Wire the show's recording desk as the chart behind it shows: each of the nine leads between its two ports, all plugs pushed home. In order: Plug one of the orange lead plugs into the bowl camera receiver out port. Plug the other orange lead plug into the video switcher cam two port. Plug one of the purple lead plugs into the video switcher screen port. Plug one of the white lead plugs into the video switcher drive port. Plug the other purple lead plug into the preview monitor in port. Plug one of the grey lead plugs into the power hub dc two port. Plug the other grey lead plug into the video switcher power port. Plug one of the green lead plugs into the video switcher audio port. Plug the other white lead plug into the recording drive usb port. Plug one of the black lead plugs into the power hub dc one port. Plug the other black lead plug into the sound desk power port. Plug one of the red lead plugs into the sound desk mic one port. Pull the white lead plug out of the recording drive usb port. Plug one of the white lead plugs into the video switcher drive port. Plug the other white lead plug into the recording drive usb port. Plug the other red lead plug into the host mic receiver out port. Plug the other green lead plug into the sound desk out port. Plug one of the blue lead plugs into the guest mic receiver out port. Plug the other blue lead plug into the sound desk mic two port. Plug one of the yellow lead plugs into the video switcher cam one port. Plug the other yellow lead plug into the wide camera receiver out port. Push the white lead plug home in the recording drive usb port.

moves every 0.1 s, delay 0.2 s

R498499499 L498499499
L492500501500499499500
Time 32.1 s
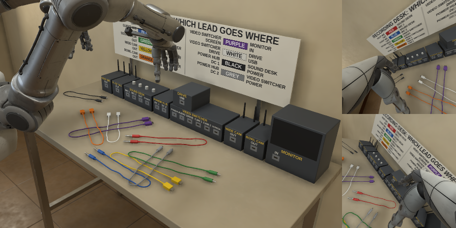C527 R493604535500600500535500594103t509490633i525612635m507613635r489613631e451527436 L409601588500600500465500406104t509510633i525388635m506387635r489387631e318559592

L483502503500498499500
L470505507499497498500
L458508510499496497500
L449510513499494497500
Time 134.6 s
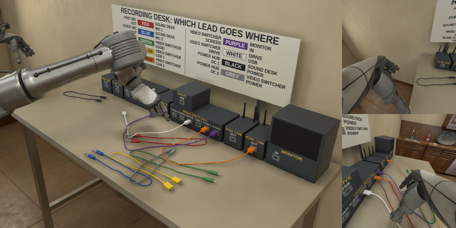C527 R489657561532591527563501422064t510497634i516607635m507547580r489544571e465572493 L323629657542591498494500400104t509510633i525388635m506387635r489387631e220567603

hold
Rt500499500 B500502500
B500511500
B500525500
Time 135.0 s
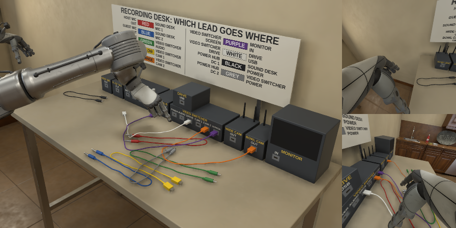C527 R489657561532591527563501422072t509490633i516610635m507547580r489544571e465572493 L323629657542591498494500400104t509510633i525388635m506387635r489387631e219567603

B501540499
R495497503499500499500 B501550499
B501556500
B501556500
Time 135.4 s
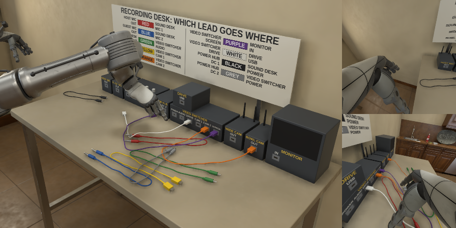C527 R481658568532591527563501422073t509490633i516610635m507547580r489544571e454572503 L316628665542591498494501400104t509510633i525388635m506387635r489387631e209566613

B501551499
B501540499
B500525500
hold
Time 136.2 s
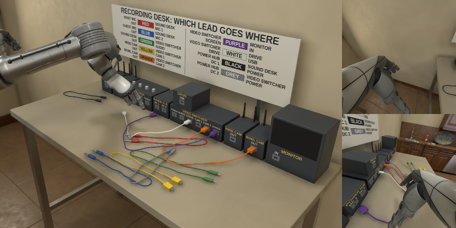C527 R462658586533591526562500422073t509490633i516610635m507547580r489544571e437573519 L297628683542591498494500400104t509510633i525388635m506387635r489387631e193567629

hold
hold
hold
R504502505500501500500t500501500i500499500
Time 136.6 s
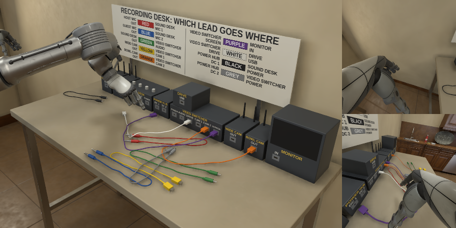C527 R462657587533591526562500422073t509490633i516610635m507547580r489544571e437572519 L296629684542591498494500400104t509510633i525388635m506387635r489387631e192567629

R508504514500503500500t501504501i500496501
R513507526500505500500t501507501i500494500
R517510533501507500500t502510500i500494499
R519515535501507500500t501508500i500494499
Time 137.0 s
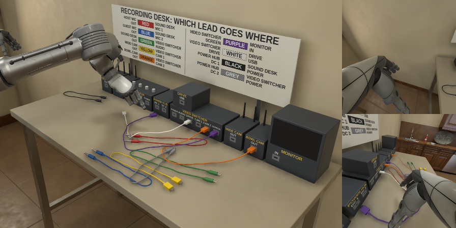C527 R464659591533591525560500420068t509492633i516605636m507547580r489544571e436576526 L296628684542591498494500400104t509510633i525388635m506387635r489387631e193567629

R519519532501506499500i500493499
R515522524501505499500t501504499i500491500
R511522515501503499500t501507500i500490500
R507519507t502509500i500489500
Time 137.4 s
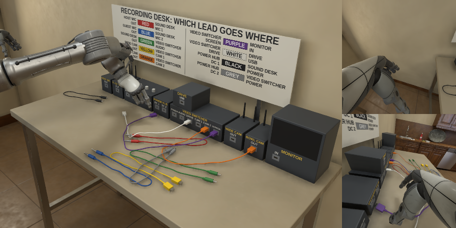C527 R472666605535591521552500415054t511502634i516596635m507547580r489544571e432586541 L296629684542591498494500400104t509510633i525388635m506387635r489387631e193566629

R505514503501500499500t502510500i500489500
R503510500t502511500i500489500
R502508499t502510500i500490500
R500505500t502509500i500495500
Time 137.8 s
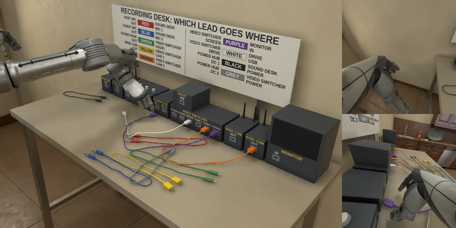C527 R475673609536591521550500413036t512512634i516582635m507547580r489544571e430592544 L296629684542591498494500400104t509510633i525388635m506387635r489387631e192566629

R500503500t501507500i500496500
Rt501508500
Rt500504499i501491498m500500499
Rt500499500i500499500m500499500
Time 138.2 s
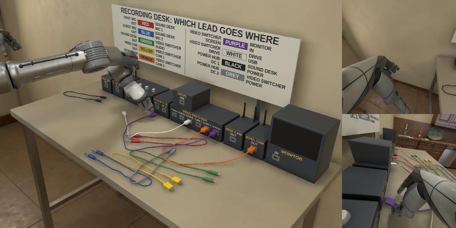C527 R475676609536591521550500414022t514523634i517575635m507547580r489544571e430593545 L296629684542591498494500400104t509510633i525388635m506387635r489387631e192566629

R500499498t500500501
Rt500505500i500498500
Rt501517497i501485496m500500497r500500497
R501503499500501500500t500501500i499502500m500501500r500500501
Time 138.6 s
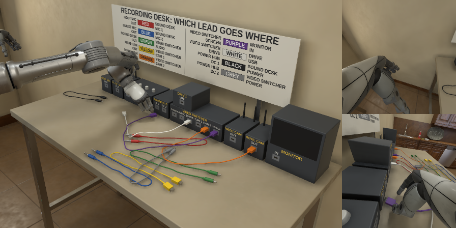C527 R475676609536591521550500414018t514525634i517572635m507547580r489544571e430593545 L296629684542591498494500400104t509510633i525388635m506387635r489387631e192566629

R502509501500503500500r500500501
R503513503500504500500
R504513503
R504510501
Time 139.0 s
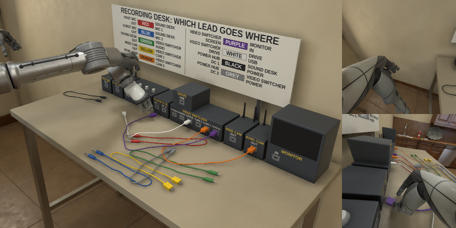C527 R476678609537591520548500412014t515529634i516572635m507548580r489544571e429597547 L296629684542591498494500400104t509510633i525388635m506387635r489387631e192566629

R504508500
R502505500
R502503499
R501502499
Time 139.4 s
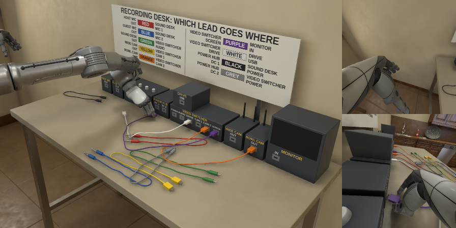C527 R478683611537591520547500412017t515528634i516573635m507548580r489544571e427600549 L296629684542591498494500400104t509510633i525388635m506387635r489387631e192566629

hold
hold
hold
Rt501504500i500497500
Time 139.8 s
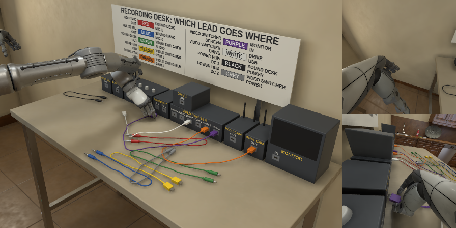C527 R478683611537591520547500412016t515528634i516573635m507548580r489544571e427601549 L296629684542591498494500400104t509510633i525388635m506387635r489387631e193567629

Rt501505500i500496500
Rt501505500i500496500
Rt501505500i500495500
hold
Rt501505500i501495500
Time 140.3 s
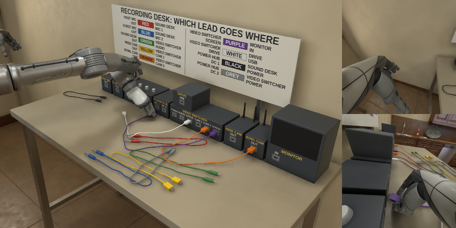C527 R478683611537591520547500412011t515531634i516570635m507548580r489544571e427601549 L296629684542591498494500400104t509510633i525388635m506387635r489387631e193567629

Rt501505500i500499500
Rt501507498i501494498
Rt502518494i503483494m500499497r500500497
Rt503528488i505473488
Rt503530488i505471487m500500496r500500497
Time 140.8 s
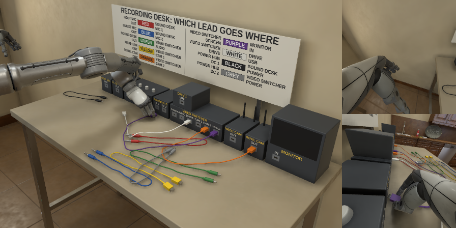C527 R478683611537591520547501412007t516533635i517567635m507548580r489544571e427601549 L296629684542591498494500400104t509510633i525388635m506387635r489387631e193567629

Rt503530488i505471487m500500497r500500497
Rt503529488m500500497r500500497
Rt503529488m500500497r500500497
Rt503529488m500500497r500501497
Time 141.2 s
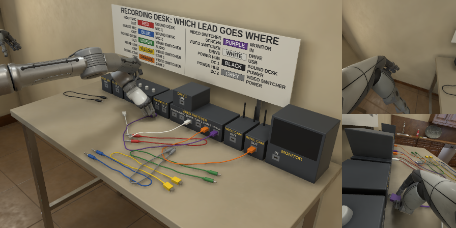C527 R478683611537591520547500412005t516535634i518566635m507547575r489544567e427601549 L296629684542591498494500400104t509510633i525388635m506387635r489387631e193567629

R499497497t503529489m500500497r500501497
R498490496t503529489m500500497r500501497
R496480493t503526490i504474489m500500497r500501497
R492470490t502518494i502481493m500500497
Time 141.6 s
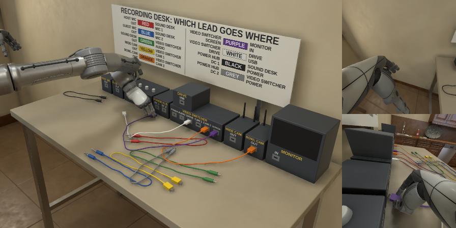C527 R478683611537591520547500412005t516535634i518566635m507547572r489545563e428599549 L296629684542591498494500400104t509510633i525388635m506387635r489387631e193567629

R491465484t501514496i502485495m500501497r500501498
R492461477t502517495i503482494r500501499
R494459471t502521493i504479492
R496457466t502525491i504476491
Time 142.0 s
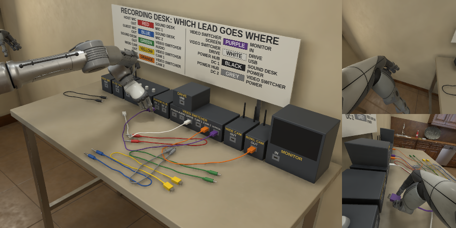C527 R475670606538590520547500412006t516534634i517566635m507548568r489546560e432588541 L296629684542591498494500400104t509510633i525388635m506387635r489387631e192566629

R496457464t503527490i505474489
R496457463t504530488i506471487
R496457463t504530488
R496456463t504530488
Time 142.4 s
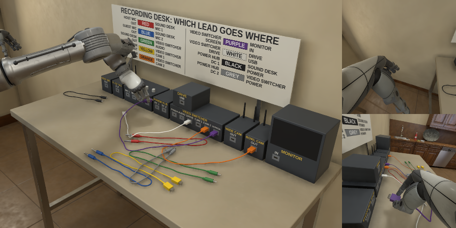C527 R473653593538590521547500412006t516535634i517565635m507548567r489546560e436574525 L296629684542591498494500400104t509510633i525388635m506387635r489387631e192566629

R496457463t503530488
R497457463t503530488
R504460464t503530488
R515465463499498500500t503530488
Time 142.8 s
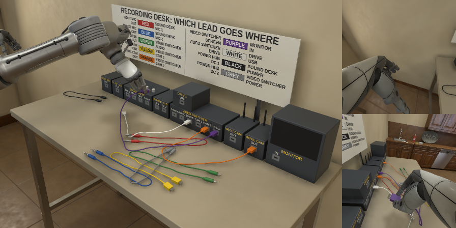C527 R471635578538590521547500412006t516535634i517565635m507548567r489546560e436563508 L296629684542591498494500400104t509510633i525388635m506387635r489387631e193566629

R529478468499496500500t503530488e498491466
R542495477500494500500t503530488
R546506487500494500500t503527490i505474489
R543512492500494500500t503528489i505473488
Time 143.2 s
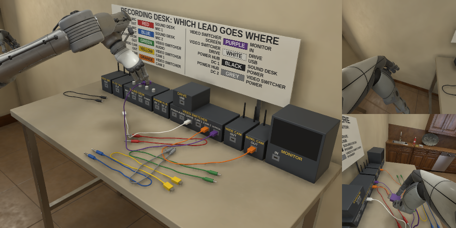C527 R479624565537591522551500414006t516535634i517565635m507548567r489546560e436559494 L296628684542591498494500400104t509510633i525388635m506387635r489387631e193566629

R534511496500495500500t503530488i505471487
R524508497500497499500t503530488
R516505497500498499500t503530488
R511503498501498499500t504529488
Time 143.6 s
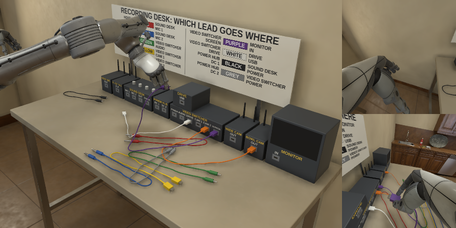C527 R496628562534591524557500418006t516535634i519565635m507548567r489546560e437563492 L296629684542591498494500400104t509510633i525388635m506387635r489387631e193566629

R508502498t503522492i501478491
R505502498t502514496i499486495m500501500
R502501499t502513496i500487495
hold
